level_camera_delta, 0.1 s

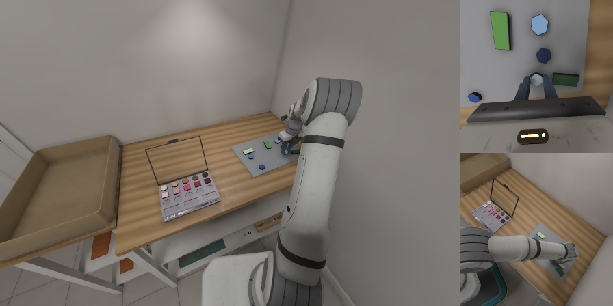R 292 577 628, -1 100 0, 94 1 35, 26. Base. Camera 1408, 0 69 73, 100 0 0

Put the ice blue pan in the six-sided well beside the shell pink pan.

R484473492500501500495 B500500500
